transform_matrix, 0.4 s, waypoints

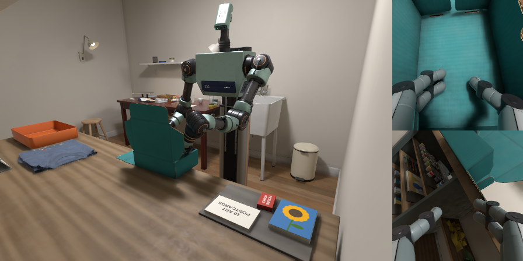R 480 -209 754, 71 70 -6, 40 -34 85, 50, tips 0 -34 146, 12 33 147, -12 33 147. L 590 52 827, 5 -55 -84, -99 6 -10, 36, tips 0 27 146, 12 -26 147, -12 -26 147. Base. Camera 1211 644 1230, -77 -57 -29, -59 81 -2
right matrix: -0.574 0.400 0.715 0.480 0.631 -0.341 0.697 -0.209 0.522 0.851 -0.057 0.754; gripper: 0.050; thumb: 0.000 -0.034 0.146; index: 0.012 0.033 0.147; middle: -0.012 0.033 0.147
left matrix: -0.100 -0.994 0.048 0.590 -0.836 0.058 -0.545 0.052 0.539 -0.095 -0.837 0.827; gripper: 0.036; thumb: 0.000 0.027 0.146; index: 0.012 -0.026 0.147; middle: -0.012 -0.026 0.147
base: 0.000 0.000 0.000

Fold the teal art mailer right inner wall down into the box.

right matrix: -0.633 0.280 0.722 0.519 0.679 -0.245 0.692 -0.235 0.371 0.928 -0.035 0.768
left matrix: -0.101 -0.994 0.050 0.590 -0.836 0.057 -0.545 0.052 0.539 -0.097 -0.837 0.816; thumb: 0.000 0.028 0.145; middle: -0.012 -0.026 0.146
